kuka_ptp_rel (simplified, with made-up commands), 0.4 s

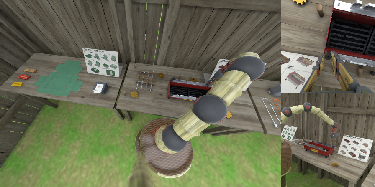R joints 57 39 23 63 0 54 -51, 429 -613 135, 1 0 -100, 11 99 0, 25. Torso joints 269. Base. Camera 41 170 923, 46 -8 -88, -18 -98 0

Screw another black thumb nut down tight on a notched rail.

PTP_REL {A1 -0.04, A2 -0.37, A3 0.21, A4 0.38, A5 0.01, A6 -0.43, A7 46.35}
GRIP(0.5)
